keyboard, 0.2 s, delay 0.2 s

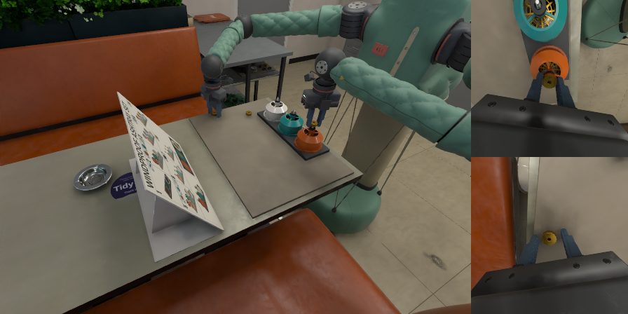R -90 577 924, 0 100 0, 76 0 -64, 44. L 282 475 699, 0 100 0, 99 0 11, 26. Base. Camera 1351, 1 68 74, 100 -1 0

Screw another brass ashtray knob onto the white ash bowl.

R> x40 L> x26
